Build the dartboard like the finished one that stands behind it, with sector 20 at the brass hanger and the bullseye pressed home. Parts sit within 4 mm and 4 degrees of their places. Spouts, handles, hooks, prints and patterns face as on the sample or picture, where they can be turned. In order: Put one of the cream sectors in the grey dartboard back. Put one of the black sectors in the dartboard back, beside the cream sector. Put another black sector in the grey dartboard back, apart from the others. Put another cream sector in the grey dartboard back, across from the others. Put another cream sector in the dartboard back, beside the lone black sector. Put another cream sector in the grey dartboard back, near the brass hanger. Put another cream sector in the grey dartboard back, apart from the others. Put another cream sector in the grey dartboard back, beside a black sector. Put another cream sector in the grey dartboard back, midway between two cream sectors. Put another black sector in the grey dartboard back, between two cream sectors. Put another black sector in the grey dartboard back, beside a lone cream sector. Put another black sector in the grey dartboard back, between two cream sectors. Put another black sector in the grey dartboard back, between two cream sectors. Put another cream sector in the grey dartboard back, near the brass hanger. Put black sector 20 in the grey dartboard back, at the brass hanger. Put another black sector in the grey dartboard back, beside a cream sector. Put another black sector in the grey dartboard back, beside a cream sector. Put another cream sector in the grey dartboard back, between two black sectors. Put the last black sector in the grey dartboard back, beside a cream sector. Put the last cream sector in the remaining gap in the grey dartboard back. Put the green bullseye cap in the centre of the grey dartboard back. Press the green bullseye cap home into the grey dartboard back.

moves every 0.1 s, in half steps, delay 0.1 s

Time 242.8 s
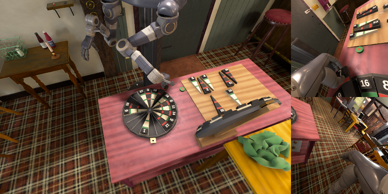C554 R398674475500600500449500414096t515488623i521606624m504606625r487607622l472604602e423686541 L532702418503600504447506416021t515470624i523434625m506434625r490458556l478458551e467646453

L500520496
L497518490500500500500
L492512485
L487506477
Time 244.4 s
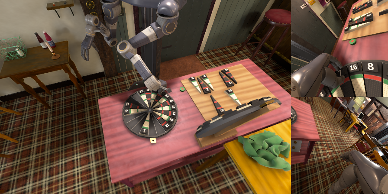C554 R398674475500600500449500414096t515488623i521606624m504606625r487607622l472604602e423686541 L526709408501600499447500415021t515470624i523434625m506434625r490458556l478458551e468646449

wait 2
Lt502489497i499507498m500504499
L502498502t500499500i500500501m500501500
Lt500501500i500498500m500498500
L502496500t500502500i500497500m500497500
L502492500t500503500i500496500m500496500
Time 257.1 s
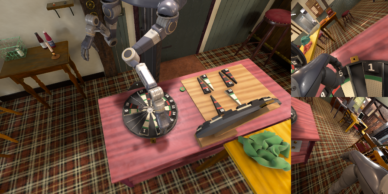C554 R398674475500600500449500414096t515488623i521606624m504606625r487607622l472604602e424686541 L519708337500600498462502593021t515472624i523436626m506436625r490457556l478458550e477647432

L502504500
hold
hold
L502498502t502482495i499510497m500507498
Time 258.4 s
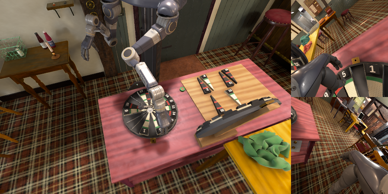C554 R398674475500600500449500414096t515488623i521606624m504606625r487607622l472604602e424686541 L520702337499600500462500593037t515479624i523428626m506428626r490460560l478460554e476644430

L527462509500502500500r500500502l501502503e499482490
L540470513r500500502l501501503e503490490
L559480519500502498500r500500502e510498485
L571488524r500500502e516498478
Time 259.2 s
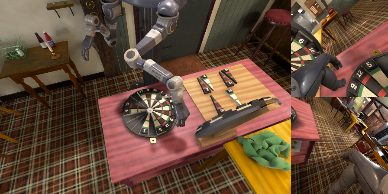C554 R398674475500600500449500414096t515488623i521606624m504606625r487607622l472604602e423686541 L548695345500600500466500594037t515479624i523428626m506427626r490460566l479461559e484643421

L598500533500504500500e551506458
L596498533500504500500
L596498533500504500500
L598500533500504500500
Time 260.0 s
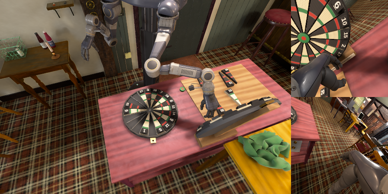C554 R399674475500600500449500414096t515488623i521606624m504606625r487607622l472604602e423686541 L592695359500600500471500596037t515479624i523428626m506427626r490460566l479461559e515646403

L596500533500504500500e589498484
L594508533500504500500e591498489
L586514528498504498500e582502496
L573520526e571504504
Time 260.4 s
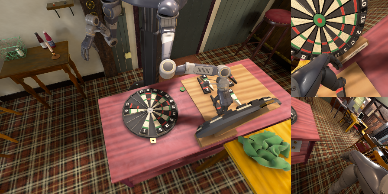C554 R399674475500600500449500414096t515488623i521606624m504606625r487607622l472604602e424686541 L611696365499600500474499597037t515479624i523428626m506427626r490460566l479461559e530645401

L557526522500502500500
L542528517
L527524511
L517518506
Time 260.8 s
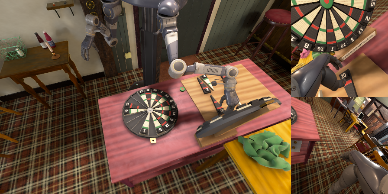C554 R399674475500600500449500414096t515488623i521606624m504606625r487607622l472604602e424686541 L623703368499600500476500597037t515479624i523428626m506427626r490460566l479461559e546647403

L509510505
hold
hold
hold
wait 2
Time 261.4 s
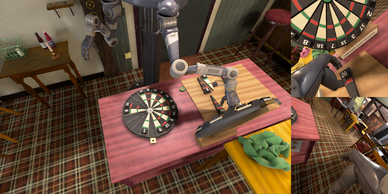C554 R399674475500600500449500414096t515488623i521606624m504606625r487607622l472604602e424686541 L625704369500600500476500597037t515479624i523428626m506427626r490460566l479461559e547647403

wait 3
L498504502
L498512502
L498516502
L498518502
L498516502
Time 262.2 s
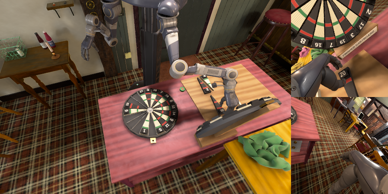C554 R399674475500600500449500414096t515488623i521606624m504606625r487607622l472604602e424686541 L624707369500600500476500597037t515479624i523428626m506427626r490460566l479461559e547649404

L500512504
L500506504
hold
hold
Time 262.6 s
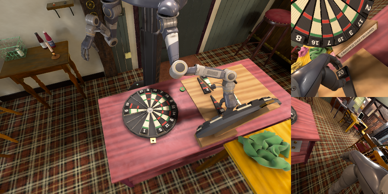C554 R399674475500600500449500414096t515488623i521606624m504606625r487607622l472604602e424686541 L624710369500600500476500597037t515479624i523428626m506427626r490460566l479461559e547650404

hold
Lt500495500i500506500m500506500
hold
Lt500495500i500506500m500506500
Lt500495500i500506500m500506500
Lt500496500i500506500m500506500
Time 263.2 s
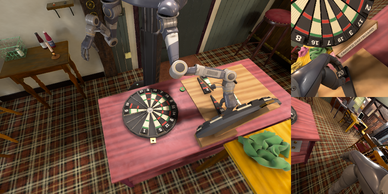C554 R399674475500600500449500414096t515488623i521606624m504606625r487607622l472604602e424686541 L624710369500600500476500597027t515475624i523433626m506433626r490460566l479461559e547650404

Lt500501500m500506500
Lt501492498i500504498m500504498r500500499l500499500
L500500502t502482495i499507497m499506496r500500497l500499498
Lt503473491i499509496m499508495l501500497
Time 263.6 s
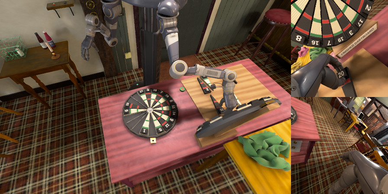C554 R399674475500600500449500414096t515488623i521606624m504606625r487607622l472604602e424686541 L624710369500600500476500597023t515476625i524438626m507438626r490460566l479461559e547650404

Lt502476492i498510497m499509496r500500497l501500497
L498494502i498512497m500511496r500500497l501499498
L498488502i498512496r500500497l501500498
L500480502t502478493r500500497l500500498
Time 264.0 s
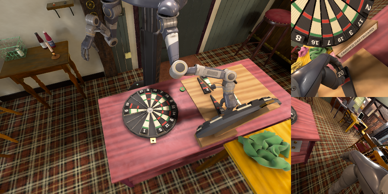C554 R399674475500600500449500414096t515488623i521606624m504606625r487607622l472604602e424686541 L624710369500600500476500597021t515472624i523436626m506436625r490460562l479460556e547650404

L500474502e497486492
L494466503r500499497l500500498e493482489
L488456501
L478456499500502500500
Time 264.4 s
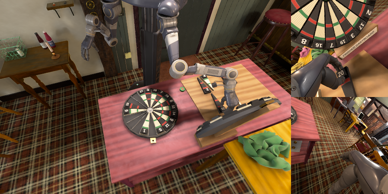C554 R399674475500600500449500414096t515488623i521606624m504606625r487607622l472604602e423686541 L624703369500600500475500597021t515472624i523437625m507437625r490459559l479461553e545647402

L465462496r499499498l500499499
L449468492500502500500
L434476488500504500500
L420486485500504500500r500499499l500499499e425500499
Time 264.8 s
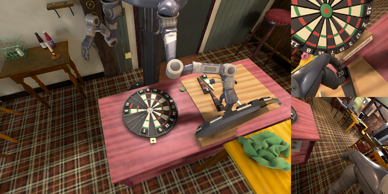C554 R399674475500600500449500414096t515488623i521606624m504606625r487607622l472604602e423686541 L614696367500600500477500597021t515472624i523437625m507437625r490458557l479460552e535646401

L405492483500504500500e412500504
L397496480500504500500e407506515
L397498478500504500500e410504521
L398498476500504502500e414500524
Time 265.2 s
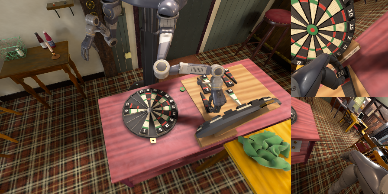C554 R399674475500600500449500414096t515488623i521606624m504606625r487607622l472604602e423686541 L593694362501600500480500598021t515472624i523437625m507437625r490458556l478459551e514647404

L400498473500506502500e421500529
L402500469500506500500e423498533
L402500467500504500500e428496537
L401498463500504502500e436494538
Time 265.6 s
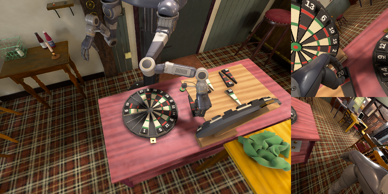C554 R399674475500600500449500414096t515488623i521606624m504606625r487607622l472604602e423686541 L573695357500600500484500599021t515472624i523437625m507437625r490458556l478459551e501647410

L403498461500506502500e444492535
L405498459500506500500e450490534
L406498457500504500500e455490531
L406498455500504500500e465488526
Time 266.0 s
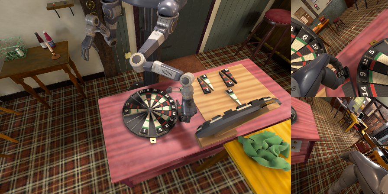C554 R399674475500600500449500414096t515488623i521606624m504606625r487607622l472604602e423686541 L548694347500600500487500599021t515472624i523437625m507437625r490458556l478459551e486644419

L408498452500504500500e472488521
L410498450500504500500e480488514
L412502450498504500500e485490510
L416506451498504500500e491494507
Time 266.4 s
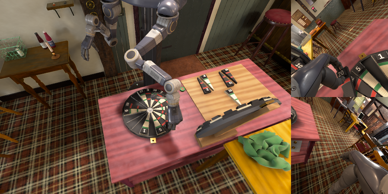C554 R398674475500600500449500414096t515488623i521606624m504606625r487607622l472604602e424686541 L527695336500600500490500600021t515472624i523437625m507437625r490458556l478459551e481642423

L424510456496504500500e496498502
L440514465494504501500e498502502
L455516473
L470516481496502500500
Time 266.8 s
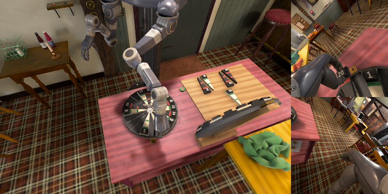C554 R398674475500600500449500414096t515488623i521606624m504606625r487607622l472604602e424686541 L511697327500600498493502600021t515472624i523437625m507437625r490458556l478459551e480642424

L482514488496502500500
L491508495496500500500
L498502498
L498500502
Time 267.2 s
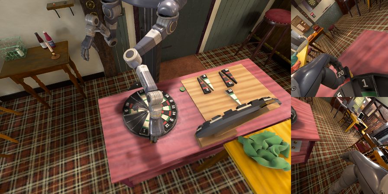C554 R398674475500600500449500414096t515488623i521606624m504606625r487607622l472604602e424686541 L507700324500600495494505600021t515472624i523437625m507437625r490458556l478459551e480643424

L500500502
hold
hold
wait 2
L502498502
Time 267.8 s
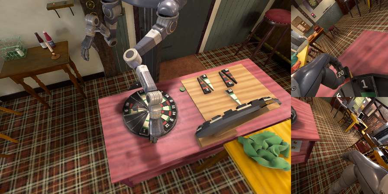C554 R398674475500600500449500414096t515488623i521606624m504606625r487607622l472604602e424686541 L507700324500600495494505600021t515472624i523437625m507437625r490458556l478459551e481643424

L504498502
hold
hold
hold
L502506498498500498500
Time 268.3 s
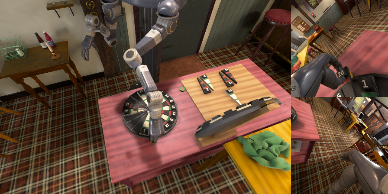C554 R398674475500600500449500414096t515488623i521606624m504606625r487607622l472604602e424686541 L508700324500600495494505600021t515472624i523437625m507437625r490458556l478459551e481643424

L502516496496500496500
L500520500
L501518506
L500516514
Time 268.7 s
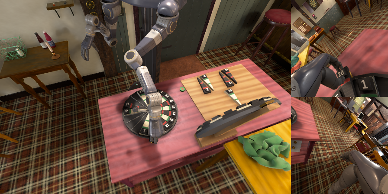C554 R398674475500600500449500414096t515488623i521606624m504606625r487607622l472604602e423686541 L508704323501600493494507600021t515472624i523437625m507437625r490458556l478459551e481646425

L501512522
L499506528
L498502532
L498500532e484502522
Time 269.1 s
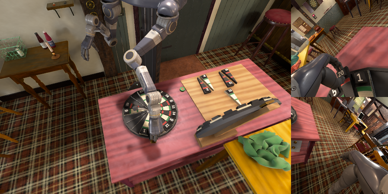C554 R398674475500600500449500414096t515488623i521606624m504606625r487607622l472604602e423686541 L507706329501600493494507600021t515472624i523437625m507437625r490458556l478459551e479649430

L499500530e486500520
L501500524
L500500518502500500500
L501504510504500500500
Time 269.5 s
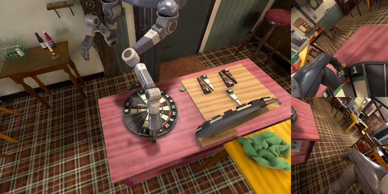C554 R398674475500600500449500414096t515488623i521606624m504606625r487607622l472604602e424686541 L507707334502600493494507600021t515472624i523437625m507437625r490458556l478459551e477649434

L502506502506500501500
L504508498508500501500
L502508498506500501500
L502504498504500502500
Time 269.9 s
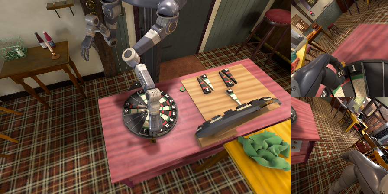C554 R398674475500600500449500414096t515488623i521606624m504606625r487607622l472604602e424686541 L507708334501600498494502600021t515472624i523437625m507437625r490458556l478459551e477648432

L502502500
L502502500
hold
hold
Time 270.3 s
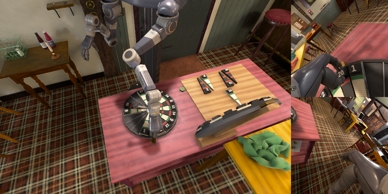C554 R398674475500600500449500414096t515488623i521606624m504606625r487607622l472604602e424686541 L507709334501600499494501600021t515472624i523437625m507437625r490458556l478459551e478648431

L502498502t501483495i499508497m499509496r500499500
Lt500494499i500503499m500503499r500499500
L500496502t500501500i500499500m500499500r500501500
L500494502t500502500i500498500m500498500r500501500
L502490502t500503500i500497500m500497500
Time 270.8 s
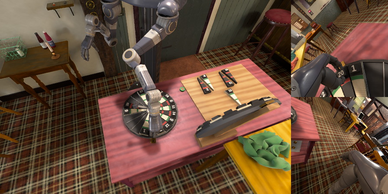C554 R398674475500600500449500414096t515488623i521606624m504606625r487607622l472604602e424686541 L507709334501600499494501600024t515474624i524436625m507435626r490458556l478459551e478648431

L502486502t500504500i500496500m500496500
L500478500t500505500i500494500m500493500r500500503l500500503
L502470502t500503500i500495500r500501504l500501503
L506462503r500501507l501502506e493478493
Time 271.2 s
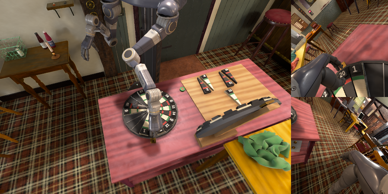C554 R398674475500600500449500414096t515488623i521606624m504606625r487607622l472604602e424686541 L507705334501600499494501600034t515478624i524430625m507430626r490458558l478459552e477646431

L515458506
L527462511502498502500i500499500r500501504l500500503
L542470513r500500502l500500502
L558480517500498500500r500500502l500500502
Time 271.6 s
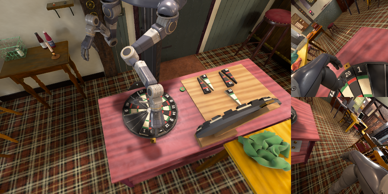C554 R398674475500600500449500414096t515488623i521606624m504606625r487607622l472604602e424686541 L511697335500600500493500600037t515479624i524428625m507427626r490460564l478460558e476643429

L573490522500496500500r500500502
L586496528500494500500e516502480
L595498535500494500500e521504475
L595498539500494500500e527508475
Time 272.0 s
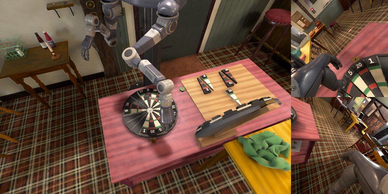C554 R398674475500600500449500414096t515488623i521606624m504606625r487607622l472604602e424686541 L526695339500600500490500600037t515479624i524428625m507427626r490460566l478461559e479643426

L596500543e529510474
L594500547500496500500
L593500552500494500500
L589500554500494500500e537510474
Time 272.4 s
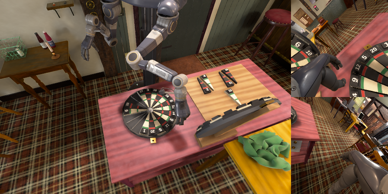C554 R399674475500600500449500414096t515488623i521606624m504606625r487607622l472604602e424686541 L547695349500600500487500599037t515479624i524428625m507427626r490460566l478461559e485646421

L585500559500494500500e537508474
L582500563500494500500e543512475
L580498567e547514474
L577498570500496500500e552512476
